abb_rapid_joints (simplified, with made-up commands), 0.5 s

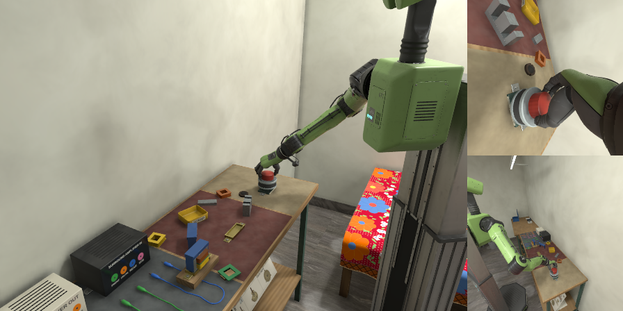R joints -36 58 96 -35 40, 316 -546 86, -5 -47 -88, 100 -7 -2, 51, tips 15 14 124, 24 80 125, 6 80 125, -10 40 60. Torso joints 834. Camera 623 892 816, -9 -91 -40, -99 11 -1
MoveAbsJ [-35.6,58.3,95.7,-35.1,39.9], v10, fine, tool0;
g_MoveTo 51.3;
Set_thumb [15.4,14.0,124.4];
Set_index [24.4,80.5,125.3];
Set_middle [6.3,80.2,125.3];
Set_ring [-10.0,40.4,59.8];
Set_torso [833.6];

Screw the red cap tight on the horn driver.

MoveAbsJ [-21.7,48.3,95.4,-64.2,47.2], v300, fine, tool0;
g_MoveTo 36.6;
Set_thumb [17.5,35.2,120.8];
Set_index [22.4,67.9,123.8];
Set_middle [6.3,67.8,122.4];
Set_ring [-10.1,41.8,56.8];
